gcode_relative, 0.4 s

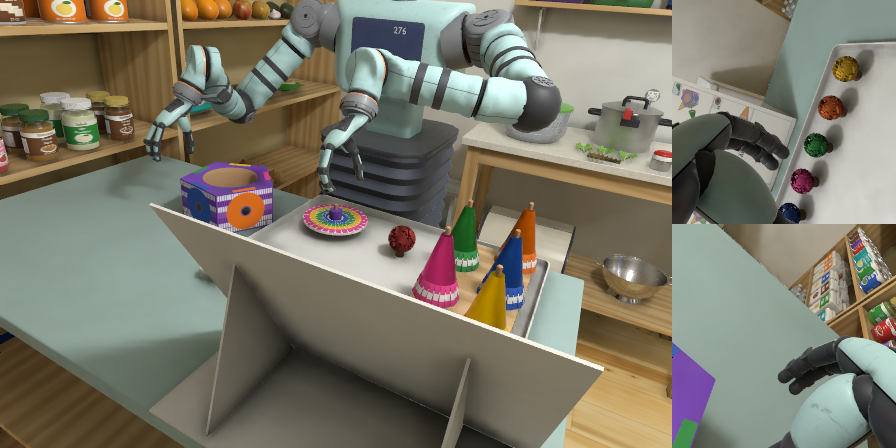R 503 -291 135, 0 0 -100, 97 -23 0, 66, tips 13 0 105, 18 78 106, 3 78 106. L 492 130 173, 3 28 -96, -96 26 5, 65, tips 13 0 104, 18 -78 105, 3 -78 105. Base. Camera 1159 483 470, -78 -43 -45, -50 86 6

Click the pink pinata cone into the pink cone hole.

T1 G91 G1 X4.8 Y29.9 Z-5.7 A0.3 B0.1 C-16.0 S65.8
T2 G91 G1 X13.9 Y93.0 Z14.1 A6.1 B-2.5 C7.1 S65.8
